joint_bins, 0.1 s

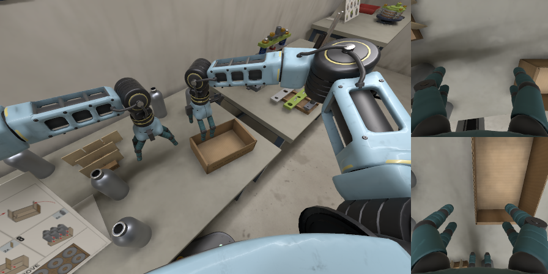R joints 103 29 -112 88 -78 75 43, 513 -120 124, 0 0 -100, -98 -21 0, 87, tips 18 -52 131, 19 51 131, -19 51 131, -19 -52 131. L joints 94 25 -100 93 -86 82 -10, 473 59 120, 0 0 -100, 22 -98 0, 112, tips 19 66 132, 19 -66 131, -19 -66 131, -19 66 131. Torso joints 660. Base. Camera 126 -24 573, 59 -17 -79, -28 -96 0

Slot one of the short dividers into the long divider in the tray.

128 128 128 128 128 128 128 199 128 128 128 128 128 128 128 128 128 128 128 128 128 128 128 128 128 128 128 255 128 128 128 128 128 128 128 128 128 128 128 128 128 133 150 128
